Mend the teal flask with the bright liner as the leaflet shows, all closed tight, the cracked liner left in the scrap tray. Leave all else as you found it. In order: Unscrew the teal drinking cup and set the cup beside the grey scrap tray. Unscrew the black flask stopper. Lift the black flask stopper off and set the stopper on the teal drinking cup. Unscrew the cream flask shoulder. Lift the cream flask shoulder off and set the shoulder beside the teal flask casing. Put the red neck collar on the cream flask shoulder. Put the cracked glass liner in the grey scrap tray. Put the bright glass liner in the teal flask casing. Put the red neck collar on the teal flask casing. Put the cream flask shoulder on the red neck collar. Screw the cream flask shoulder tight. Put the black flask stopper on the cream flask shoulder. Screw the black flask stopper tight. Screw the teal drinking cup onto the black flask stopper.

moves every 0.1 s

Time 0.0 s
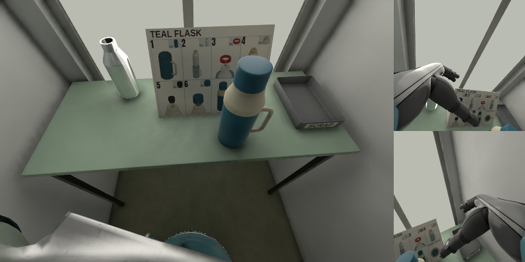C556 R591505300444559558564486576096t515488623i521606624m504606625e633540222 L444499336583553518526491404096t515512623i521394624m504394625e378534284

hold
R500498499 L500498499
R500492499e499493499 L500492499e501494501
R499484498e498485497 L499484498e502487500
R499477498501500500500e497479496 L499477497501500500500e502480498
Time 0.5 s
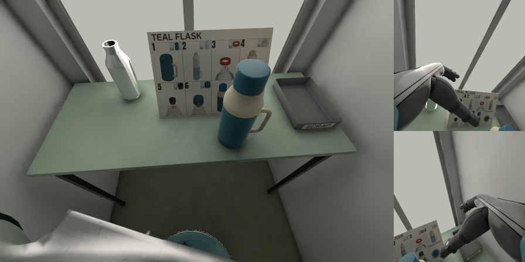C556 R592504301444559558564486576096t515488623i521606624m504606625e633541224 L445498337583552518526491404096t515512623i521394624m504394625e379536287

R499474498e497477499 L499473498e504477500
R500474500e497477503 L500473500e506477503
R501478501e497480502 L501478501e505481502
R500480500e497481500 L500481500e503482499
R500479499e497480499 L500480500e502481498
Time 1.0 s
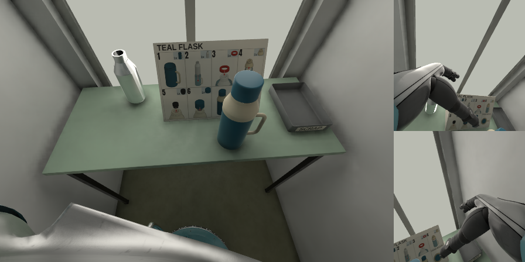C556 R593503306444559559564485576096t515488623i521606624m504606625e633540229 L446497342583552518526491404096t515512623i521394624m504394625e383536292

R500481500e497481498 L500481500e502481498
R500480501e497480499 L501480501e502480498
R500480501e497480499 L500480501e502480498
R500481500e497481499 L500481500e502481498
R500481501e497481499 L500481501e503481499
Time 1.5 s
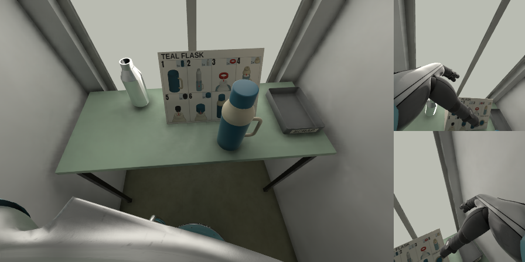C556 R594503310444559559564486576096t515488623i521606624m504606625e632541233 L447497347583552518526491404096t515512623i521394624m504394625e385536296

R500480501e497481500 L501480501e503481499
R501482502e497482499 L500482501e503482499
R501488502499500500500e498484496 L500487502499500500500e500485496
R500494501
R500499501
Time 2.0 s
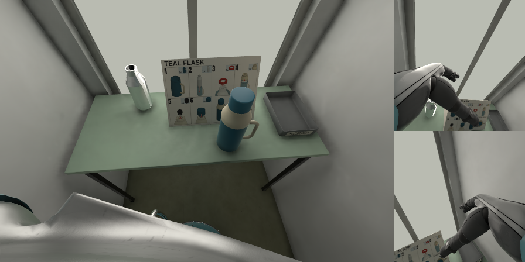C556 R595506314444559558564486576096t515488623i521606624m504606625e632541235 L448499351583552517526490404096t515512623i521394624m504394625e387537298

L501501501
hold
hold
hold
L510505497500501500500
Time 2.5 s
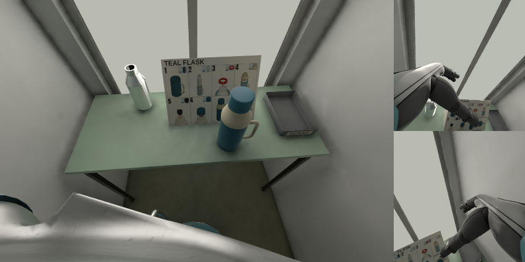C556 R595505314444559558564486576096t515488623i521606624m504606625e632541235 L448499351583552517526490404096t515512623i521394624m504394625e387537298

L523513495501503500500
L535520492501504500500
L543524490501505500500
L547527489501506500500
L547528489501506500500
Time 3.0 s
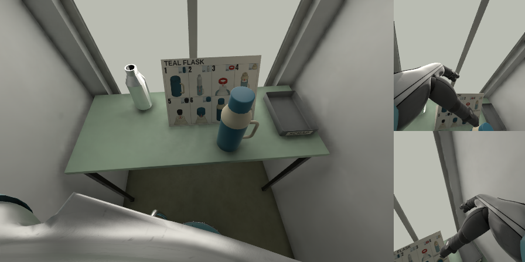C556 R595505314444559558564486576096t515488623i521606624m504606625e632541235 L469511346584552511518492402096t515512623i521394624m504394625e390542301

L547527489501506500500
L547527488501506500500
L547528488501506500500
L547527489502506500500
L547527489501506500500
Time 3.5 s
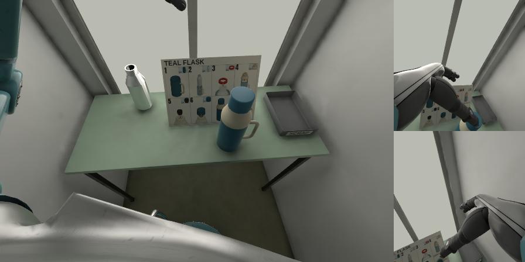C556 R595505314444559558564486576096t515488623i521606624m504606625e632541235 L494526340585553504507495400096t515512623i521394624m504394625e401550308

L547527489501506500500
L547527489501506500500
L547527489501506500500
L547527489502506500500
L547528489502505500500
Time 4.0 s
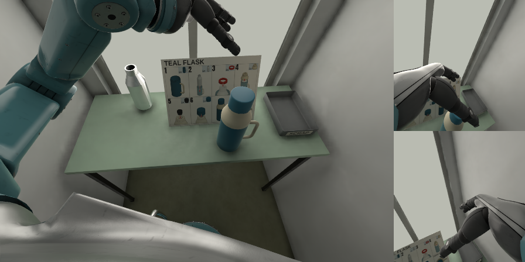C556 R595505314444559558564486576096t515488623i521606624m504606625e632541235 L519540334585553496496497400096t515512623i521394624m504394625e418559314

L547527488501505500500
L547527488501506500500
L547527489501506500500
L545527490501505500500e532514496
L538523491501504500500e526510495
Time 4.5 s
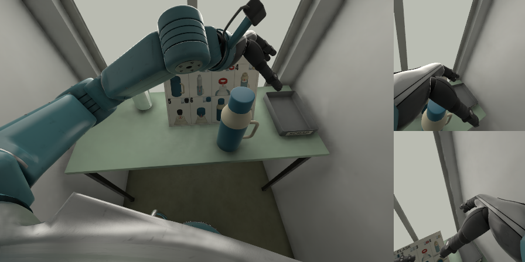C556 R595506315444559558564486576096t515488623i521606624m504606625e632542235 L544555328584553488486499401096t515512623i521394624m504394625e437568315

L529516493501503500500e520507496
L516509496501502499500
hold
L499500501500500500500
L499500500
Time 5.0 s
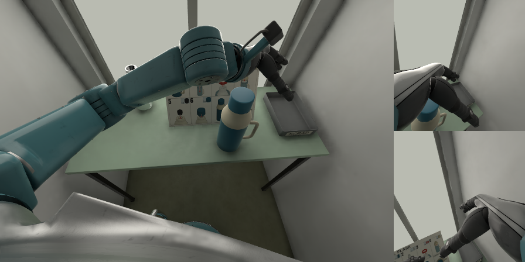C556 R595506315444559558564486576096t515488623i521606624m504606625e632542235 L549558327584553486484500401096t515512623i521394624m504394625e442571314

hold
B501500505
B504500519
B509500536
B512500550
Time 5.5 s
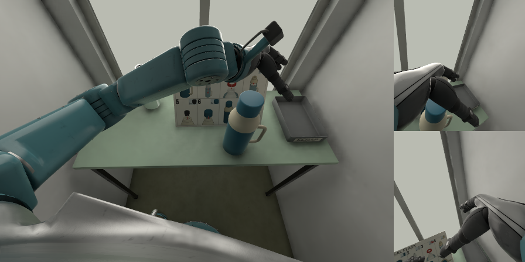C556 R595506315444559558564486576096t515488623i521606624m504606625e632542232 L549558327584553487484500401096t515512623i521394624m504394625e444571314

B513500555
B512501551
B510501540
B506500523
hold
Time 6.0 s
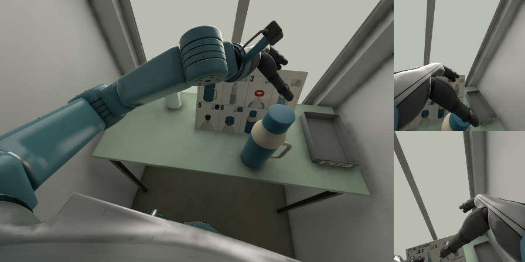C556 R595506315444559558564486576096t515488623i521606624m504606625e632542234 L549559326584553486484500401096t515512623i521394624m504394625e443571313

hold
hold
hold
hold
hold
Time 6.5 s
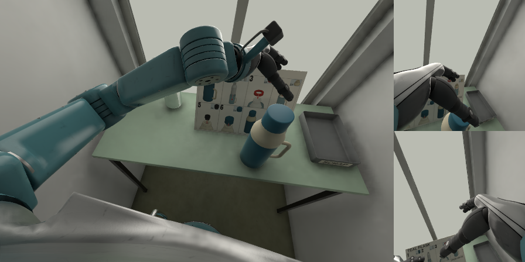C556 R595506315444559558564486576096t515488623i521606624m504606625e632542235 L549559327584553486484500401096t515512623i521394624m504394625e442571314

hold
Lt500501500i500498500
Lt500507497i500492496m500495498
Lt498514492i500483490m500489493
Lt500519488i500480487m500481487
Lt502517487i500481485m500481486
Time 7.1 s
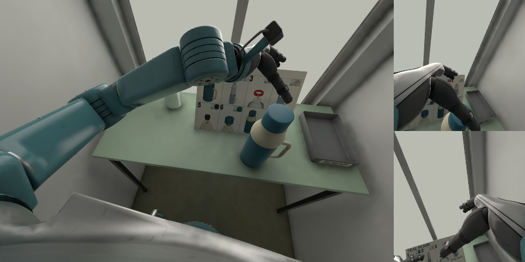C556 R595506315444559558564486576096t515488623i521606624m504606625e632542235 L549558327584553486484500401096t514525616i521381618m504383619e442571314

Lt500511490
Lt501506495m500494495
Lt497502498m500498498
Lt500501499
hold
Ri501500500
Ri502500500m501500500
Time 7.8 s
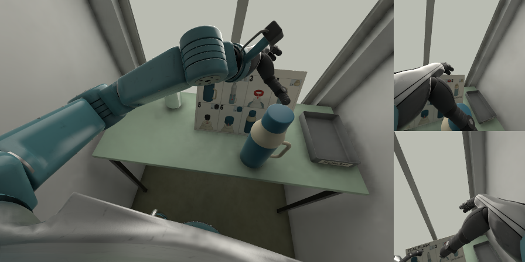C556 R595506315444559558564486576096t515488623i522605624m504606625e632542235 L549558327584553486484500401096t515536606i521370607m504370608e442571314

Rm502500500
Rm502500500
Ri501500500
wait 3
R495510501500499500500t500502501i500498501m500499500 L498511499500499499500
R490522502499498501500t500506502i500496502m500497501 L496524498500499498500
R485534503498497501500t500501500i500499500m500498500 L495539497499498496500
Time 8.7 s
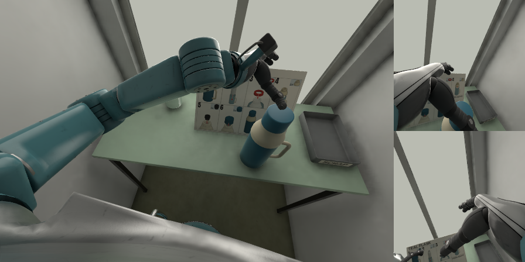C556 R593510315443559557563487577096t515490624i524604625m506605626e632544233 L549563326584552487485500401096t515536606i521370607m504370608e440575312

R482542504498496501500 L495548497499497495500e482534476
R480548504498496502500 L496554497499497494500e482535472
R481550504498496502500t500499500 L497555498500497494500e484534469
R482550503497496502500 L498555499500496494500e488532467
R484550503497495501500 L498555499499496494500e492529466
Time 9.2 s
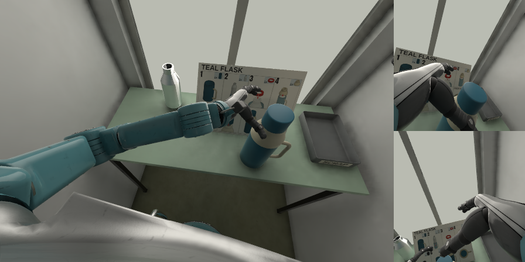C556 R583535317437559551558492581096t515489623i523600626m506604625e632554225 L547590325590543492491501400096t515537606i521370607m504370608e432592297

R486550503498495501500 L499555499499496494500e495527464
R487551503498496502500 L499555499500497495500
R489552502498496502500 L499554499500497495500
R490552502497496501500 L499552500499496495500
R492552502497496501500 L500543500499497495500
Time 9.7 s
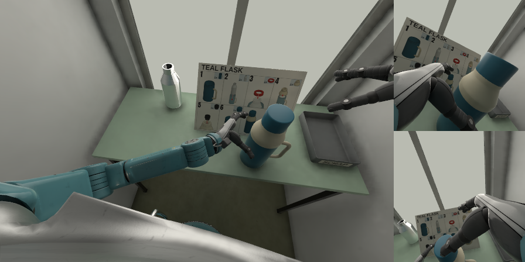C556 R576562318432560543551497586096t515490624i523600626m506604625e629564217 L547618325594534497496500400096t515537606i521370607m504370608e433605277

R495550502498496502500 L500532499500498496500
R498543501498497502500 L500518499
R499531500499498501500 L500506500500499500500
R499516500499499500500
R500506501
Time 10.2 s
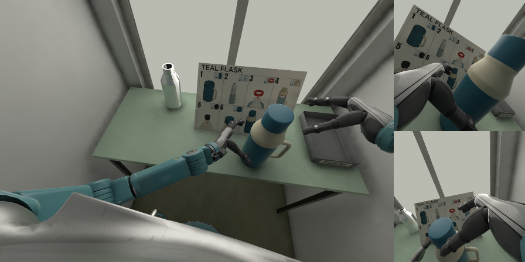C556 R574581318429559538547500588096t515490624i523600626m506604625e626571213 L547627325595531498498500400096t515537606i521370607m504370608e436608269

hold
hold
hold
R495503502 L506503497t500498501i500502501m500501500
R490507505 L513505495t500492506i500507504m500504502e512502497
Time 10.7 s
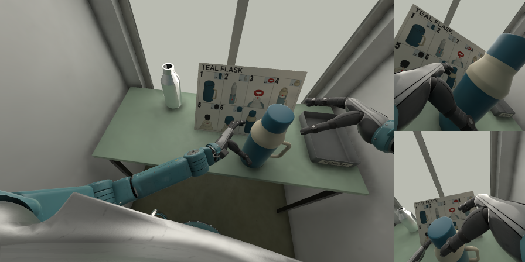C556 R573582319429560537547500588096t515490624i523600626m506604625e626572214 L548627324595531498498500400096t515536607i521371608m504370608e437609269

R487510507 L517507495t500498501i500502501m500501500
R487511507 L518508498t500491506i500506504m500504502
R487511507 L519509498t500502499i500499500m500500501
R487511507 L519508499t500497502i500502501m500501501
R486511507 L518508499t500504498i500497499m500499501
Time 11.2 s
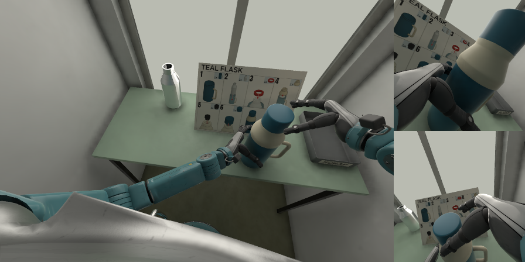C556 R566588322429560537547500588096t515490624i523600626m506604625e620581219 L558632323595531498498500400096t515531611i521376611m504373610e448609266

R486511507 L516506500t500503498
R488510507 L509504499t500503498
R489509506 L503501500
R493506503
hold
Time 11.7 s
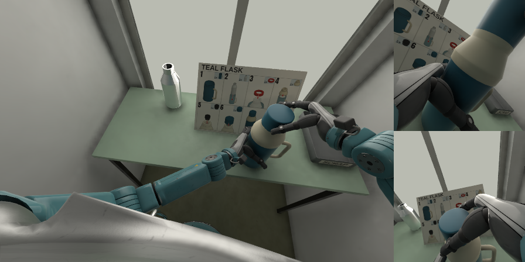C556 R561592325429560537547500588096t515490624i523600626m506604625e615587223 L562633323595531498498500400096t515533609i521373610m504372611e453609265

hold
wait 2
Rt500505501i500499499m500495500 Lt500495505i500501501m500506505
Rt500511501i500493499m500489500 Lt500490508m500512509
Rt500513500i500493499m500488500 Lt500489508m500513509
Rt500511500m500488500 Lt500491505m500513508
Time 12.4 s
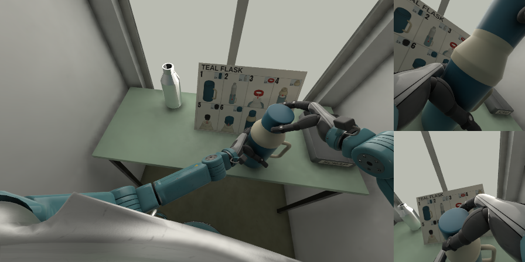C556 R561592325429560537547500588079t515500625i523592626m506594625e615587223 L561633323595531498498500400096t515525616i521374611m504383619e453609265

Rt500510500i501494499m500488500 Lm500513506
Rt500499500i501489500m500492500 Lt500497502m500502501
Ri500489500m500501500 Lt500497502m500498499
Rt500512500i499499500m500497499 Lt500496503m500497498
Rt501535497i499493500m500489498 Lt500494503
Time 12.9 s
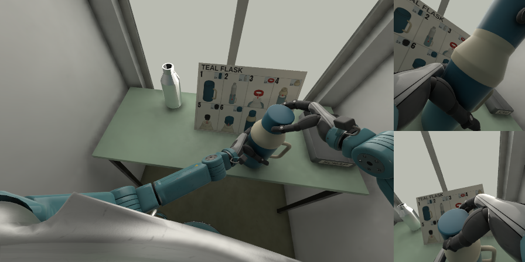C556 R561592325429560538547500588072t515500624i524586626m506589625e615587223 L562633323595531498498500400096t515518620i521374611m504386622e453609265

Rt503551490i498482499m500478496 Lt500492503
Rt504552488i498476498m500475495 Lt500493503
Rt504552487i498474497m499473494
Lt500495502i500505503m500503501
Rt504551486 Lt501495501m500504501
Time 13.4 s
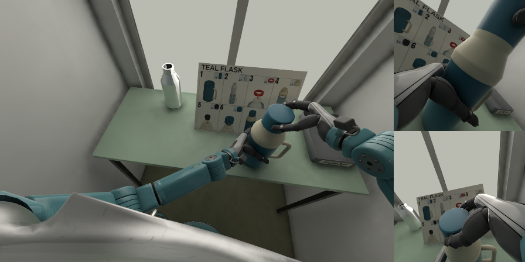C556 R561592325429560537547500588068t515505625i523588625m506589625e615587223 L561633323595531498498500400096t515511623i521375611m504385621e453609265

Rm500473494 L500501501t501493502i500507505m500507503
L500502500t501493502i500505503m500507502
R500499501 L500503500t500493502m500507502
R500498501 L501503500t500490503i500502501
R500496500 L501503500t499488503m499507502
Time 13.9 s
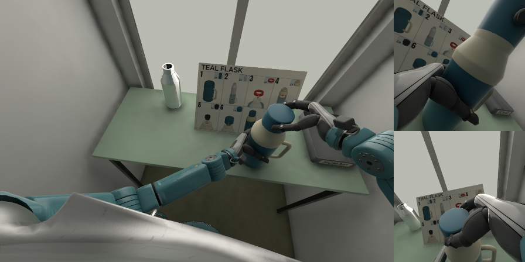C556 R561592325429560537547500588068t515506624i523588625m506589625e615587223 L561633323595531499498501400096t516509624i521381615m505387622e454609264

R500494500 Lt499487503m499508502
R500492500
R500492500 Lt498486503i500502501m499510502
R501491500 Lt498484503i500503501
R501491500
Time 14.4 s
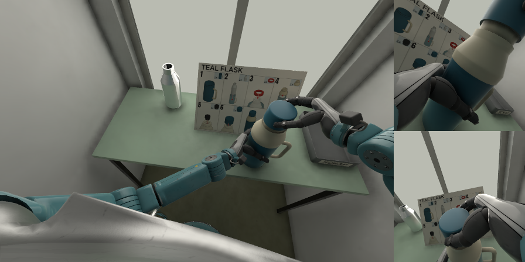C556 R561588325429560538547500588068t515506624i523588625m506589625e616586225 L561633323595531499498501400096t516508624i521381615m505387622e454609264

R500493500 Lt498483503i500503502m499512502
hold
R500499501 Lt498483503i500504502m499513503
hold
Lt498481503i500505502m499514503
R501498500 Lt498478503
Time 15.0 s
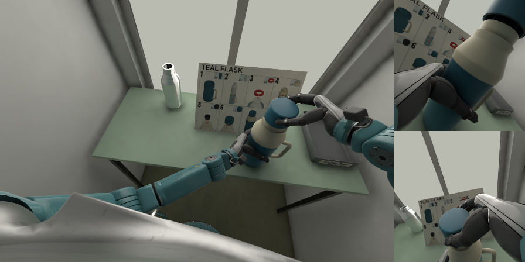C556 R561586325429560537547500588068t515506624i523588625m506589625e617585225 L562633323595531499498501400096t516507625i521383616m505386623e454609264

R501488500
R503477499500502500500 Lt498477502i500505502m499516502
R516474495500508500500
R532477489500515500500 Lt498477502i501506502m499518502
R544487485500519500500
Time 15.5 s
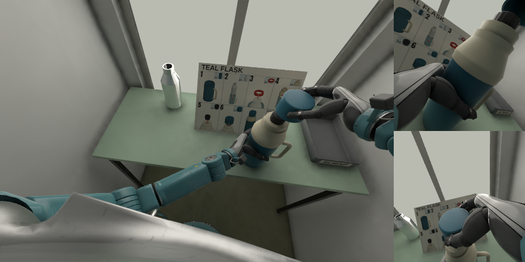C556 R568576323434560545556500583068t515506624i523588625m506589625e620581224 L562633323595531499498501400096t516502625i521384616m505387623e454609264

R549495483500520500500e512485465 Lt498477502i501506503m499519503
R551500483500520500500 Lt498475502
R551501482500520500500 Lt498474502m499520503
R552502483500520500500 Lt498472501i500507503
R552503483500520500500 Lt498470501
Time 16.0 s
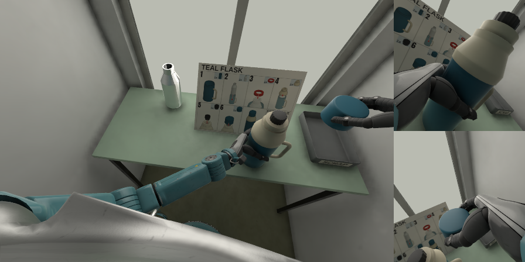C556 R595575315454559566582500557068t515506624i523588625m506589625e623575207 L562633323595531499498501400096t516502625i521384616m505387623e454609264

R551508483500520500500
R549515484499521500500 Lt498470501i500509504m499522503
R546525485499521500500 Lt498469501m499523503
R541534487500521499500e479522486 Lt498467501
R531543489500520499500
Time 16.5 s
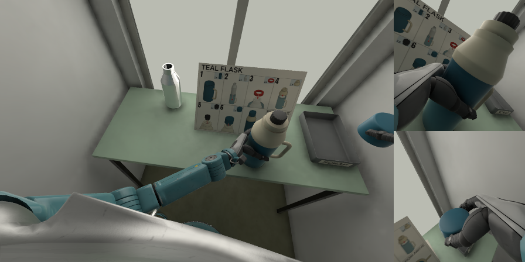C556 R620584307480559578597500524068t515506624i523588625m506589625e615583196 L562633323595531499498501400096t516502625i521384616m505387623e454609264

R522550492500520500500 Lt499464500i500510504m499524503
R513555496499521500500e462537506
R506556498499521500500e459536512 Lt499462500i500511505m499525503
R501556500500520500500e456534515
R498557501500520500500e454530518 Lt499460499i500512504m499527502
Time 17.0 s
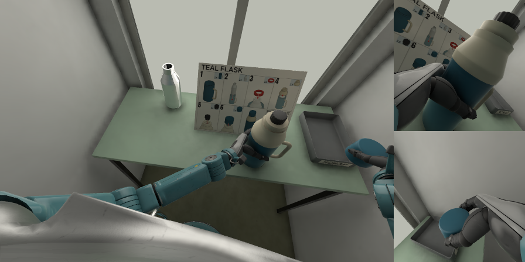C556 R628611305510559580599500488068t515506624i523588625m506589625e596600199 L562633323595531499498501400096t516502626i521384616m505387623e454609264

R497557501500520500500e455525521
R497556501500520500500e458521524 Lt499457498i500513504
R497556501499520500500e463517528
R497554502499520500500e470512531 Lt499456497i500514505m499529502
R497547502500517500500e485505528
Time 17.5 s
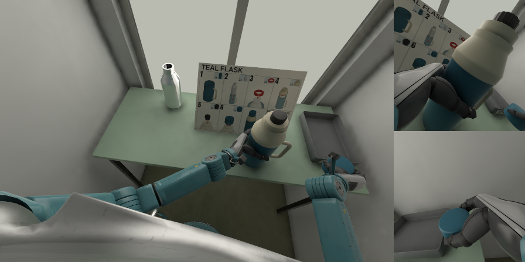C556 R628641305537560571588500453068t515506624i523588625m506589625e575610212 L562633323595531498498501400096t516500626i521385616m505386623e454609264

R498537501500512500500e495501523 Lt499454497i500515505m499530502
R500525500500507500500e498500514
R500517500t506551486m499473494
R500508500
R500503500
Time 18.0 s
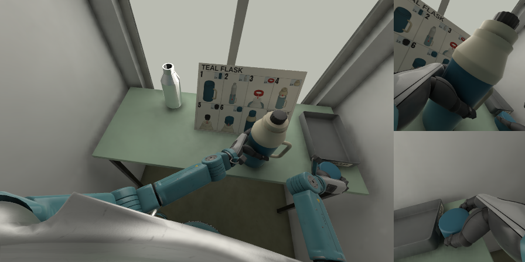C556 R628653305546559566582500443068t516506625i523588625m506589625e574611219 L562633323595531498498501400096t516501626i521385616m505386623e454609264

hold
Li501514505m499531502
hold
Rt501527497i499486499m500486498
R501501500500499500500t500499500i500499500m500499500
Ri500501500m500501500
R500500500500498500500t500499500i500502500m500502500
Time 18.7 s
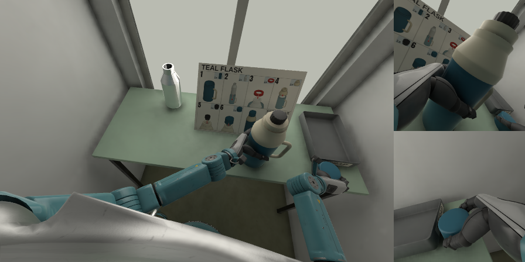C556 R628653305545559567583500444073t517502624i523590625m506590625e574611218 L562633323595531498498501400096t516501626i521385616m505386623e454609264

Rt501500500i500502500m500502500
R501500501500498500500t500499500i500503500m500503500
Rt500492499i500508500m500508500
R500501500500498500500t499489499i500513499m500512500
R500495500t499493500i500509500m500509500
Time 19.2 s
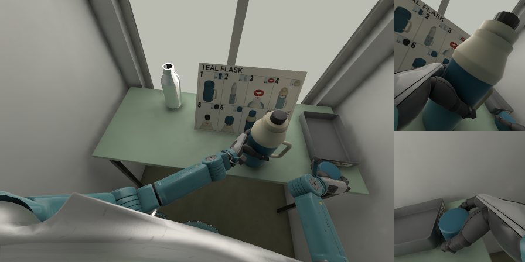C556 R627653305543559568585500447093t516493624i524602625m506601625e575611217 L562633323595531498498501400096t516501626i521385616m505386623e454609264

R500485500i500503500m500503500
R501474500498499501500t499501501i500497501m500498500
R501468500496498503500t499502500i500496500m500497500e508498494 Li500513505m499532503
R502464501493494504500e514496494
R502461501491489505500t500501500e520494493
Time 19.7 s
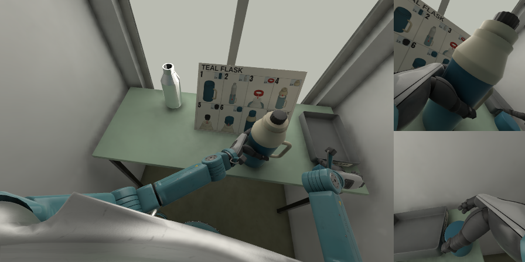C556 R628638305536566566588500453090t515494624i524599625m506600625e578610214 L562633323595531498498501400096t516500626i521385616m505386623e454609264

R503460501490486505500e525492493
R503460501490485505500e528490496
R502460501489484504500e530489500
R502460501489484503500e530487504
R501460502489484502500e530485508
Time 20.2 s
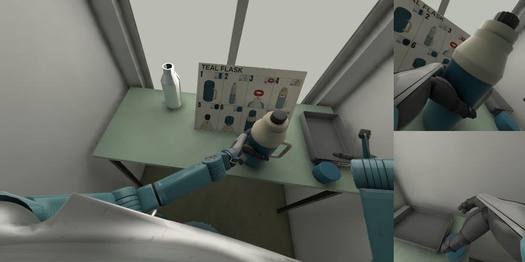C556 R628617305513580559598500479090t515494624i524599625m506599625e592605213 L562633323595531499498501400096t516500626i521385616m505386623e454609264

R498460503489484502500e529484513
R494462503488485502500e527484517 Lm499533502
R489464504488485501500
R483467505488485500500
R476472507488485500500
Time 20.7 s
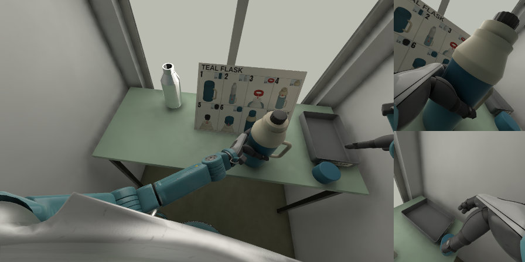C556 R621598306498591542600499506090t515494624i524599625m506599625e605596223 L562633323595531499498501400096t516500626i521385616m505386623e454609264

R472478508489485499500
R469482510490485499500e518478525
R468484511490485499500e541452519
R468485510490485498500e548435520
R468486509489486497500e536435525
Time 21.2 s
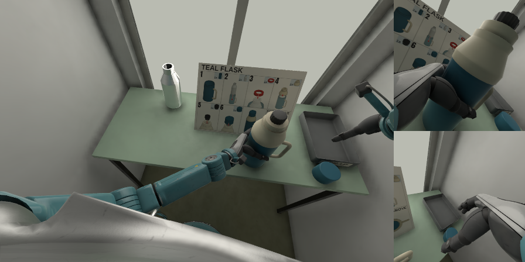C556 R604589310494597522594499534090t515494624i524599625m506599625e619578236 L562633323595531499498501400096t516500626i521385616m505386623e454609264

R467486510489486497500e520443531
R467485511489485497500e509449534
R466485512490485497500e500455536
R465484514491486496500e493459537
R463483515493489496500e486460538
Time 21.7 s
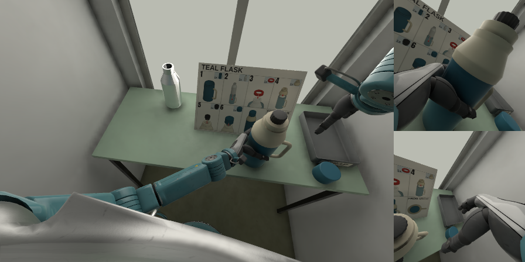C556 R586581315499600503583499556090t515494624i524599625m506599625e623552254 L562633323595531499498501400096t516500626i521385616m505386623e454609264

R460481516495492498500e481461538
R456480519e474462539
R455485520e469466537
R458502519e469474531
R467520515e473482523
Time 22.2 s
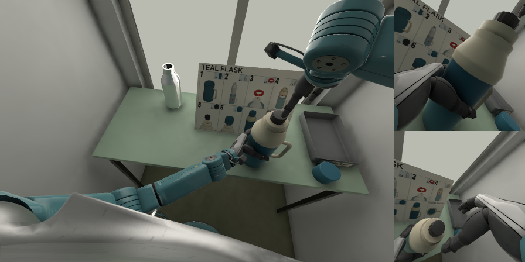C556 R564577324500600500580500560090t515494624i524599625m506599625e609534273 L562633323595531499498501400096t516500626i521385616m505386623e454609264

R481532509e483489513
R493534504e493494505
R499529501e497498502
R500520501e499502501
R500510500
